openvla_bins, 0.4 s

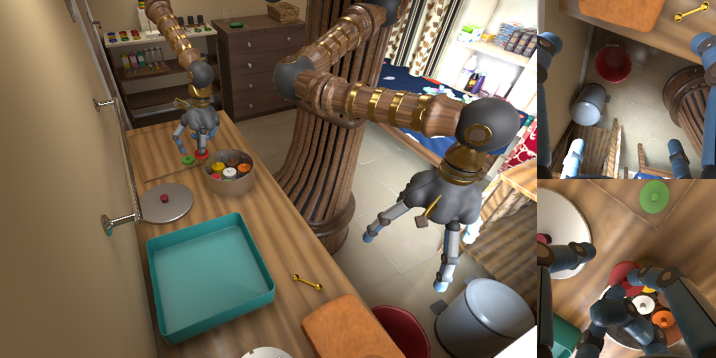R -257 -116 1097, -15 76 63, 94 -9 33, 19, tips 0 -64 179, 15 0 179, 0 -26 113, -15 0 178. L 329 126 633, -1 74 67, -100 -1 0, 195, tips 0 110 179, 110 0 179, 0 -110 179, -110 0 179. Base. Camera 798, 1 -74 -67

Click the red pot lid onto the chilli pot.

163 157 109 127 109 109 25 128 128 128 128 128 128 128 128 128 128 128 128 128 128 128 128 128 128 255 128 128 128 128 128 128 128 128 128 128 128 128 128 128 128
